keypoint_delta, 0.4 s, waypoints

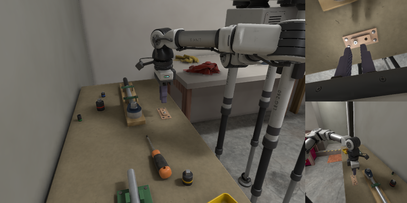R 30 317 676, -1 100 0, -17 0 99, 18. Camera 392, -2 44 90, 100 4 0

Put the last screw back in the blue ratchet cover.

R504552498502500501498500500
